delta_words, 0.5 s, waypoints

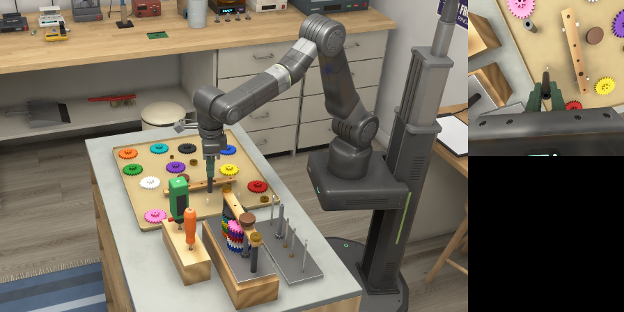R -38 950 1380, 0 100 0, -10 0 100, 14. Base. Camera 1084, 2 55 84, 100 -3 0

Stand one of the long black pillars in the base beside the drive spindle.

R right 154 up 79 near 79 tipaway 0 close 14 B500500500
